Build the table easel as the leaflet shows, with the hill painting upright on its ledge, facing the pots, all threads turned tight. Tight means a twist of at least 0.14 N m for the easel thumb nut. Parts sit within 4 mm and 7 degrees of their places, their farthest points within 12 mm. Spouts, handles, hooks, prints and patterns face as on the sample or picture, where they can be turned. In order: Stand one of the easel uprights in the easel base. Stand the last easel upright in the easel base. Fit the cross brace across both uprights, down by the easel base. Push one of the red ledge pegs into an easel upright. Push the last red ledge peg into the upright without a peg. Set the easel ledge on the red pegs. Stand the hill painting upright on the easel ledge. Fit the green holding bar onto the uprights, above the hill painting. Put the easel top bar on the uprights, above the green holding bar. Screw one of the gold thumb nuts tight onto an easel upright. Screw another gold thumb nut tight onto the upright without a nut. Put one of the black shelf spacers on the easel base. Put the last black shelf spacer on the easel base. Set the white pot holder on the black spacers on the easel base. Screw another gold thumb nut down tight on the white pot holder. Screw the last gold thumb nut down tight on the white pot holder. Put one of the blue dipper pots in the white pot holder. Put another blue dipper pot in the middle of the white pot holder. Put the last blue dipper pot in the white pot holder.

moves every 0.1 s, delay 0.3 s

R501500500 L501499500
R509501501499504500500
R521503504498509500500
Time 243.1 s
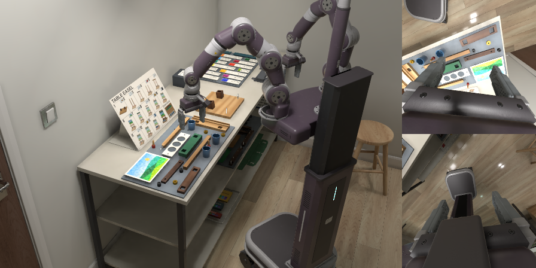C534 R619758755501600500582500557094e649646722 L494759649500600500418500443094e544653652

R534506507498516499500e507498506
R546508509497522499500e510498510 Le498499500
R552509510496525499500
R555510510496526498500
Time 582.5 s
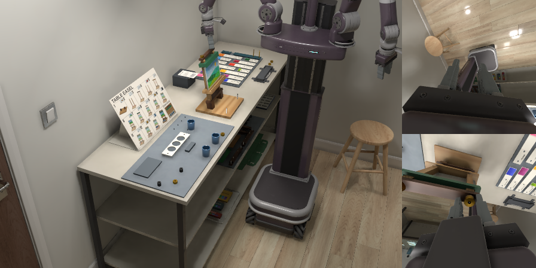C534 R520748837516598492479511597030e544633823 L717728707518596519424526441040e693612729

R500499500492449504500
R501499500492449504500
R501500500492448504500
R501500499492448504500
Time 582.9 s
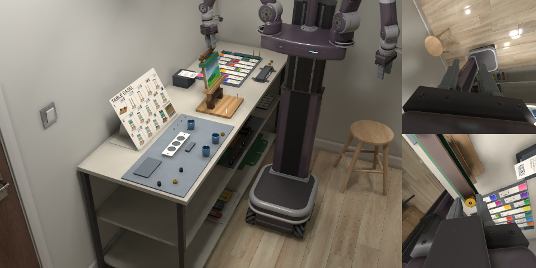C534 R520748837516598492417518553030e543633823 L717728707518596519424526441040e693612729

R500499499492448504500
R500499500492448504500
R500499500492451504500
R501500500495469503500
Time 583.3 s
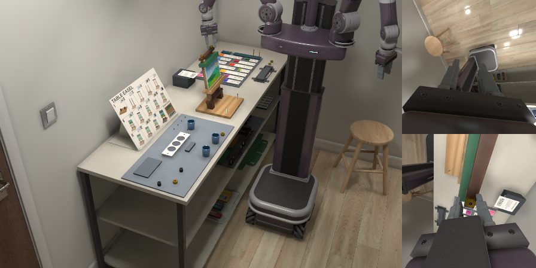C534 R520748837516598492403514478030e543632823 L717728707518596519424526441040e693612729

hold
hold
R500499499500500500482
hold
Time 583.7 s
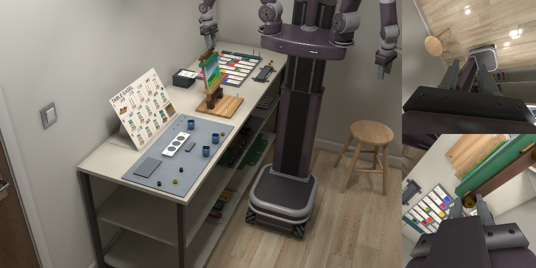C534 R520748837516598492424508436030e543633823 L717728707518596519424526441040e693612729

hold
hold
R501499500501504500500
R501499500504523498490
R501499500507543497500
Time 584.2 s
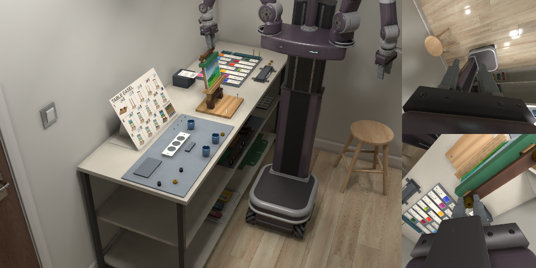C534 R520748837516598492424508436020e543633823 L717728707518596519424526441040e693612729

R501499500508552496500
R501499499508554496500
R500499500508554496500
R501499500508554496500
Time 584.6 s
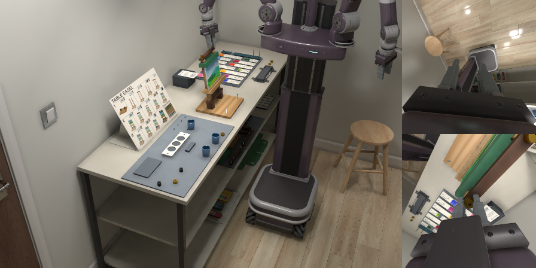C534 R520748837516598493404514474019e544632823 L717728707518596519424526441040e693612729

R501499500508554496500
R501499499508554496500
R501499499508554495500
R501499500508555495500
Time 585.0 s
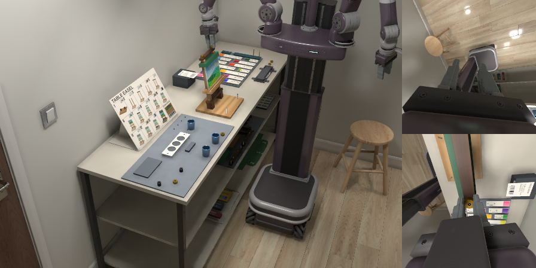C534 R520748837516598493417517552019e544632823 L717728707518596519424526441040e693612729

R501499500508555496500
R501499499508554496500
R501499499508554496500
R500499499508554496500
